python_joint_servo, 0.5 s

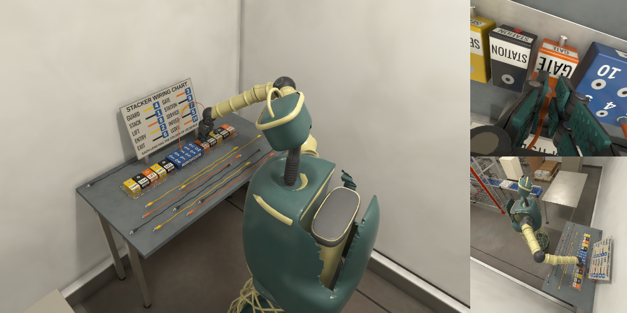R joints 116 52 34 86 -85 -41 39, 867 -529 930, 35 -7 -93, 15 99 -2, 12. Torso joints 724. Base. Camera -263 829 2212, 42 -65 -63, -83 -55 1
arm.servo_j([2.023, 0.904, 0.588, 1.496, -1.487, -0.708, 0.688])
arm.gripper.move(0.012)
torso.move(0.724)
base.move(0.000, 0.000, 0.000)

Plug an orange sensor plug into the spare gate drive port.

arm.servo_j([1.963, 0.856, 0.646, 1.366, -1.273, -0.873, 0.500])
arm.gripper.move(0.000)
